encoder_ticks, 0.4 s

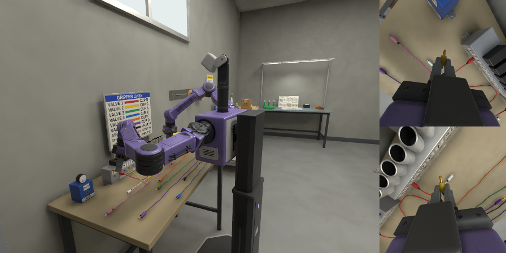R joints 135 9 47 102 -44 -68 115, 499 -49 120, 24 -12 -96, -44 -90 0, 12. L joints 120 97 67 127 -66 -116 116, 405 439 120, 17 21 -96, 75 -66 -1, 12. Torso joints 727. Base. Camera -390 943 521, 56 -80 -22, -82 -57 -2
3587,2151,2578,3208,1550,1274,3357,12,3414,3155,2805,3488,1298,729,3364,12,727,0,0,2048

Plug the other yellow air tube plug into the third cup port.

3527,2164,2611,3227,1443,1338,3193,0,3393,3057,2753,3544,1224,884,3223,0,728,0,0,2048
